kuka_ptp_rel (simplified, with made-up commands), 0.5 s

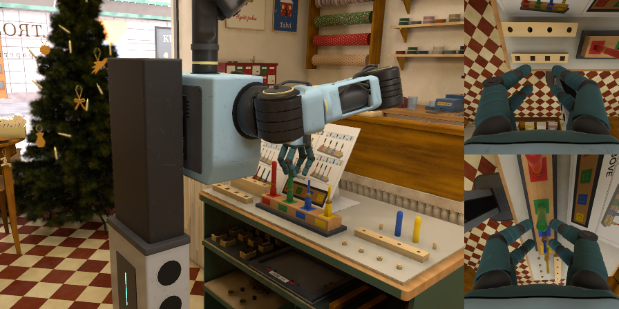R joints 101 14 -101 101 -81 80 -90, 396 21 157, 0 0 -100, 100 -9 0, 23, tips 19 -20 131, 19 20 131, -19 20 131, -19 -20 131. L joints 117 77 -111 128 -82 90 -40, 371 282 194, 0 -1 -100, 0 -100 1, 30, tips 18 23 131, 19 -23 131, -19 -23 131, -19 23 131. Torso joints 690. Base. Camera -482 -801 481, 59 77 -23, 79 -61 1

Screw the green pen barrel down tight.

R: PTP_REL {A1 -0.18, A2 -0.14, A3 0.05, A4 -0.27, A5 -0.09, A6 0.11, A7 -2.17}
R: GRIP(0.0)
R: SET_thumb({thumb_x 0.0, thumb_y 7.1, thumb_z -1.0})
R: SET_index({index_x 0.0, index_y -8.9, index_z -1.9})
R: SET_middle({middle_x 0.0, middle_y -9.5, middle_z -2.1})
R: SET_ring({ring_x 0.0, ring_y 6.6, ring_z -0.9})
L: GRIP(30.0)
